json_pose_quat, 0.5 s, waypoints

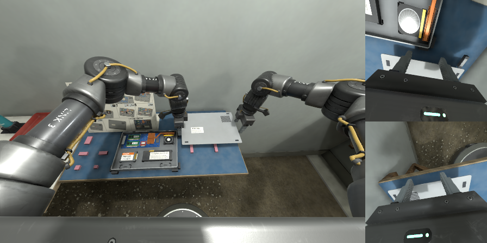R 577 -322 64, 3 2 -100, -100 -4 -3, 68. L 563 18 63, 3 -2 -100, 100 4 3, 70. Base. Head 0 50. Camera 127 0 642, 64 0 -77, 0 -100 0
{"right": {"position": [0.577, -0.322, 0.064], "rotation": [0.017, -0.720, 0.694, -0.002], "gripper": 0.068}, "left": {"position": [0.563, 0.018, 0.063], "rotation": [0.020, 0.693, 0.721, 0.002], "gripper": 0.070}, "base": [0.000, 0.000, 0.000], "head": [0.002, 0.877]}

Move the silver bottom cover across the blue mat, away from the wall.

{"right": {"position": [0.472, -0.329, 0.065], "rotation": [0.034, -0.723, 0.690, 0.000]}, "left": {"position": [0.457, -0.005, 0.063], "rotation": [0.036, 0.692, 0.721, 0.001], "gripper": 0.069}, "head": [0.002, 0.876]}
